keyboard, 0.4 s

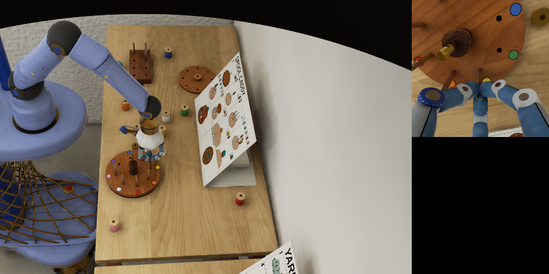R -88 1418 1042, 0 100 -1, 66 1 75, 3, tips 0 -10 146, 7 4 146, -9 5 146. Base. Camera 1512, 6 78 63, 100 -7 0

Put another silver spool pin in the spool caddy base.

> f10 w1 x3
